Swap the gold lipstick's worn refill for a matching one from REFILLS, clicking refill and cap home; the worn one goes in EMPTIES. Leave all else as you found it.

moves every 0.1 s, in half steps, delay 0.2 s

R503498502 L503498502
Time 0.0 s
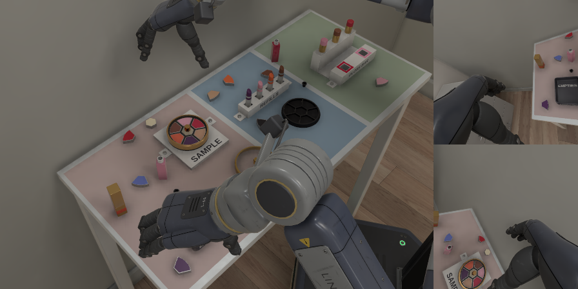C551 R481633415500600500403500524096t515488623i521606624m504606625r487607622l472604602e550616465 L493639324500600500597500476096t515512623i521394624m504394625r487393622l472396602e556635267

hold
Ri501500500r500489501l500498501
Ri502500500m501500500r500458494l502476507
Ri502500500m502500500r502437467l506446496
Rm502500500r503449447l507439468
Rr502476456l505461455
Rr501496479l501489465
Rl500501483
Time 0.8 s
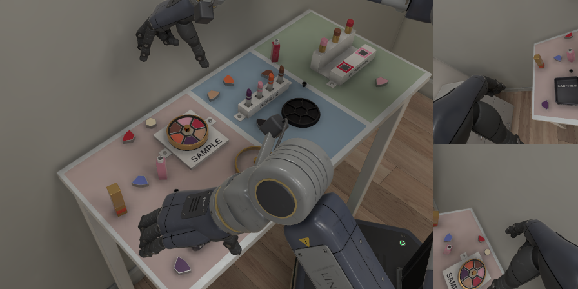C551 R481633415500600500403500524096t515488623i523606624m506606625r490540581l478542587e550616465 L493639324500600500597500476096t515512623i521394624m504394625r487393622l472396602e556635267

Rr500500498
Rr500501496l501500497 B500503497
B499511490
Rr500500498 B498521480
Rr500500499 B497531471
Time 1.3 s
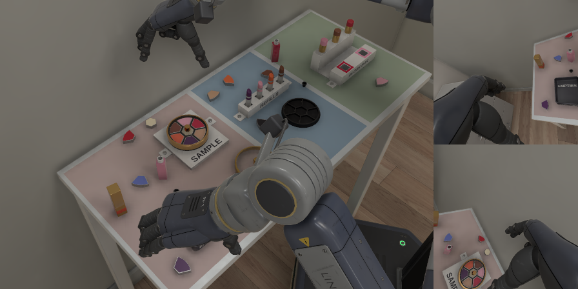C551 R482633415500600500403500524096t515488623i523606624m506606625r490540568l479539560e551616464 L493639324500600500597500476096t515512623i521394624m504394625r487393622l472396602e554635266

B496541463
B496548456
B496554450
B497558446
L500500500 B497560443
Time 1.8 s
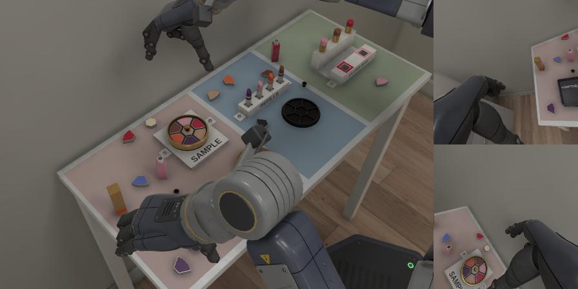C551 R485633413500600500407500537096t515488623i523606624m506606625r490540566l479539560e561616451 L483639322500600500593500463096t515512623i521394624m504394625r487393622l472396602e534635255

B496560443
B496558445
B496555449
B497550453
R503500502 B497543459
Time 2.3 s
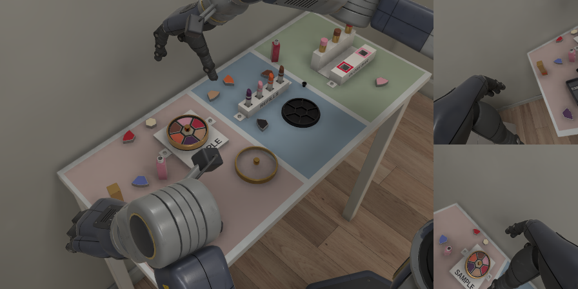C551 R488633410500600500418500557096t515488623i523606624m506606625r490540566l479539560e571616431 L467639321500600500583500444096t515512623i521394624m504394625r487393622l472396602e502635245

B497535467
B497526476
B499515486
B500505495
hold
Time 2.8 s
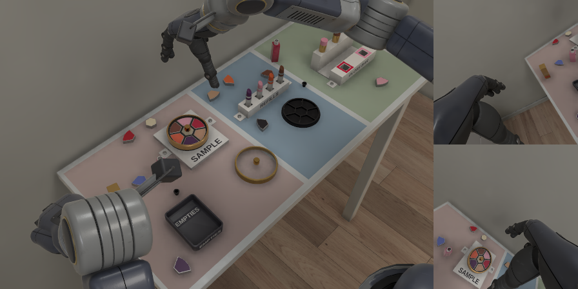C551 R490633408500600500426500567096t515488623i523606624m506606625r490540566l479539560e575616420 L457639322500600500574500433096t515512623i521394624m504394625r487393622l472396602e485635243

hold
hold
hold
hold
hold
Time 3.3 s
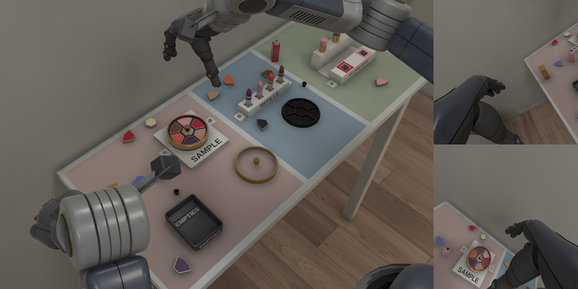C551 R490633408500600500426500567096t515488623i523606624m506606625r490540566l479539560e574616420 L457639323500600500574500433096t515512623i521394624m504394625r487393622l472396602e485635243

hold
R503500500499500502500t500501500i501498501m500499500 L504500501501500498500t500499500i500501500m500501500r500501500
R494508488495504506500t500509501i500488501m500491500 L508508506509500492500t500491501i500509501m500509500r500509500l500507504
R485518478490508513500t500512501i500486501m500488500 L512516514518500484500t500489501i500513501m500512500r500512500l500509505
R476528469488510519500t500514501i500488500m500488500 L512520517525498479500t500485501i500514501m500512500r500512500l501509504
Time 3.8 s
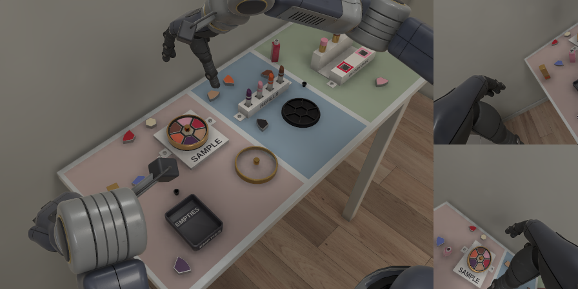C551 R489633408499600499426500567096t515488623i524604625m506606625r490540566l479539560e574617420 L457639323502600501574500433096t515511623i521396625m504394625r488394622l472396602e485637243

R471534462485514522500t500510501i500490500m500488500 L514522518526498477500t500487500i500512500m500512500r500512500l501510504
R471536459483516522500t500507500i500489500m500488500 L515522520526500477500t500487500i500511500m500512500r500512500l500508503
R471536459481514524500t500506500i500489500m500488500 L515522520525500479500t500487500i500511500m500512500r500512500l500513502
R471536459483514525500t500508500i500489500m500488500e497542488 L515524520525500479500t500494500i500510500m500512500r500512500l500512500
R470536461483514525500t500510500i500495500m500495500 L516524518526500477500t500497500i500505500m500505500r500505500
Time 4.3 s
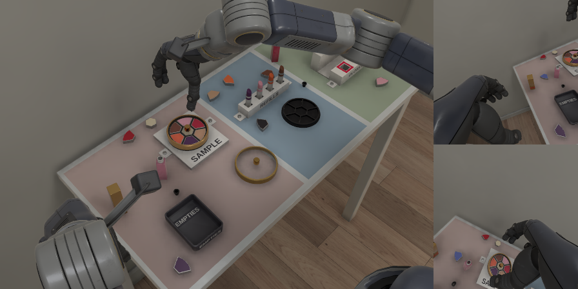C551 R481642397480597486435497576063t515506625i523583626m506585625r490540566l479539560e572629416 L461646329522594524575499433060t515490624i521416626m504415625r488414622l472411609e491651245

R469536458483514525500t500510500i500496500m500495500 L516524518526500477500t500498500i500503500m500505500r500504500e532548508
R469538458481514524500t500502499i500497499m500497499l500500499 L515524520523498477500t500497500m500502500
R471536459481514524500t501513498i500491498m500490498r500501498l500500498 L515524520523498477500t500501500m500501500
R471536459484514523500t500501500i500499500m500499500r500501500l500500499 L515526520526500477500t500494499i500504499m500502499
R471540462484514523500t501513498i500496499m500495499r500500498l500500499e495538473 L515526520526500477500t500498500i500501500m500501500
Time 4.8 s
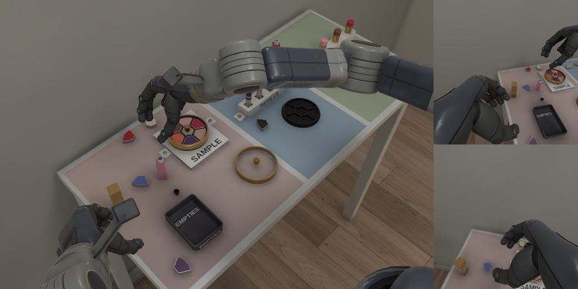C551 R470652385456586475447498585043t515516624i523574625m506575625r490540566l479539559e570641411 L465652335542579545575498434044t515484624i521424626m504424625r488423622l473422609e501665248

R473544466484514520500t499497501i500505501m500503501r500500501l500500501 L515526520525500479500t500494500i500502500m500502500
R477548474490508513500 L517526521525500479500t500501500i500498500m500499500
R482550484i500504501r500500501 L517526521526498477500m500499500
R487544490 L517526521524498476500
R492532494t500499500m500501500 L517526521523500477500
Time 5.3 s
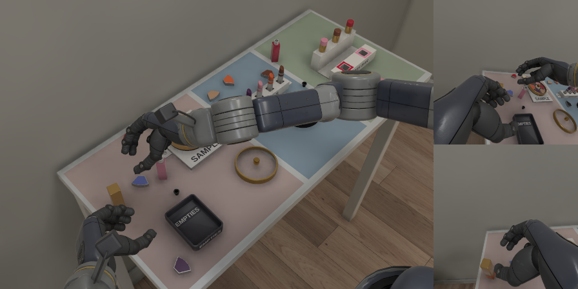C551 R462664376440574471456500590038t515521624i523574625m506573625r490540566l479539559e569651404 L470659341557554562575498433040t515480624i521426625m504425625r488424622l473422609e513677255

R497516498 L517526521525500479500
L517528521525498479500
L517526521525500479500
L516522518520500480500
L510514510511500489500
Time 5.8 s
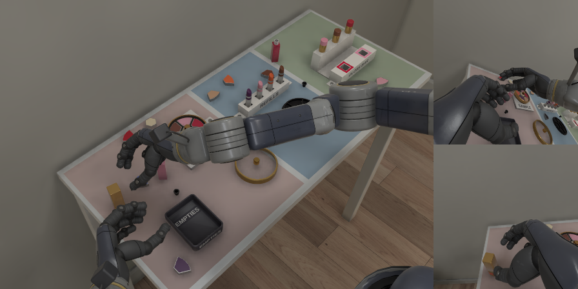C551 R460670375440574471456500590040t515519625i523574625m506574625r490540566l479539559e569653402 L474666347565524572575498433042t515482624i521425625m504425625r488424622l473422609e526685263

hold
hold
hold
L504498501
Le498498493
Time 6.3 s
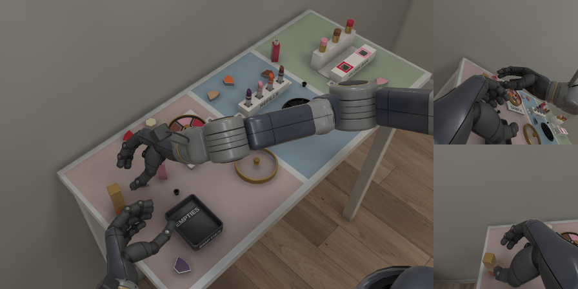C551 R460670375440574471456500590040t515519625i523574625m506574625r490540566l479539559e569653402 L475668349566514573574497433043t515482624i521425625m504425625r488424622l472422609e529686265

R506498499
hold
R504498501
hold
hold
R495506496t500504500i500496500m500496500
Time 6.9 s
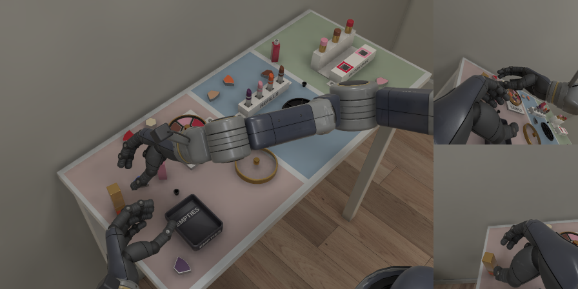C551 R460670375440574471456500590040t515519625i523574625m506574625r490540566l479539559e570653402 L476668349567514573574497433043t515482624i521425625m504425625r488424622l472422609e529686264

R489514491t501505500i500498500m500498500e489494494
R481520488500498500500t501513498i500494499m500495499r500500498l500500498
R479522488500496500500t500504500i500498500m500499500r500499500l501500500
R480522487t500509498i500494499m500495499r500500498l500500499
R485518490t499495501i500501501m500500501r500500501l500500501
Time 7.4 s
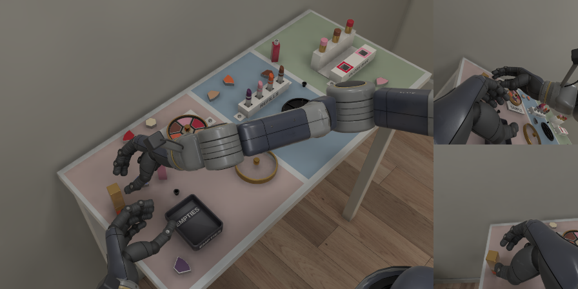C551 R456675373441575470455500589026t516529624i523569625m506570625r490540565l479539558e567652400 L476668349567514573574497433043t515482624i521425625m504425625r488424622l472422609e528686264

R488514493i500501500l500500501
R492510497
Rt500497500
R501500498
Rt500506500i500497500m500495500
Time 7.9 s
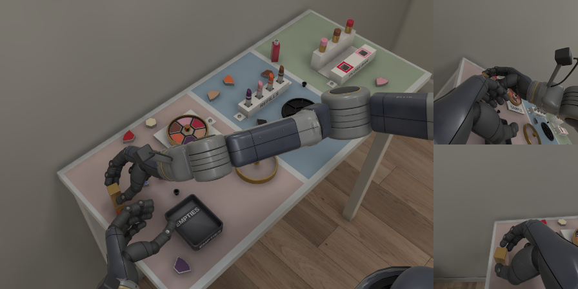C551 R452679371441575469455500589031t515524625i523570625m506570626r490540566l479539560e565652397 L476668349567514573574497433043t515482624i521425625m504425625r488424622l472422609e528686264

Rt500505500i500496500
Rt500505500i500496500m500494500
R504498501500498500500t500505500i500496500m500494500
Ri500496500m500494500
Rt500499500i500496500m500500499
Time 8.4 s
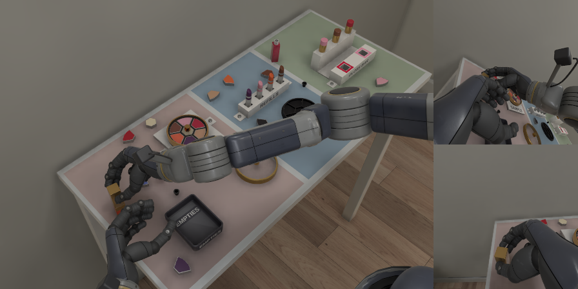C551 R452679371441575469454500589021t515529625i523565625m506564626r490540566l479539560e565652397 L476668349567514573574497433043t515482624i521425625m504425625r488424622l472422609e528686264

Ri500496500m500500499
Rt501507498i500499499m500495498
Rt502519495i499496498m500490497r500500498l500500498
Rt503527491i499491497m500487495r500500497l501500497
Rt503528490i498489496m499486494
